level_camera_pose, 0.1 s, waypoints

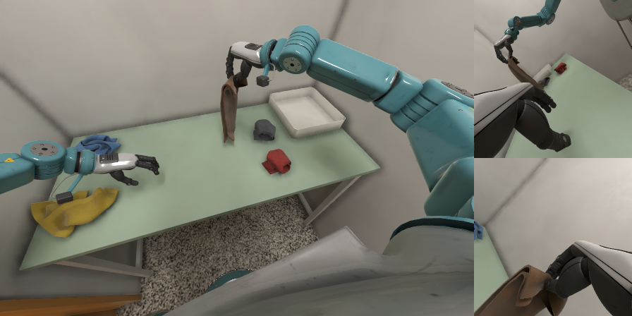R -15 260 525, -37 86 35, -62 -51 60, 3, tips 11 35 124, 20 51 125, 6 55 127. L -296 468 289, 22 97 12, -86 25 -44, 58, tips 15 -10 125, 21 -84 126, 4 -83 125. Base. Head -22 52. Camera 1356, 0 79 61, 100 0 0
R496565381463586535438449560003t500500500i500500500m500500500 L426617322522597512414525456058t500500500i500500500m500500500 B500500500 E500500

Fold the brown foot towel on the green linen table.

R494568391463584540444445562000t508532486i499479490m499486492 E501500
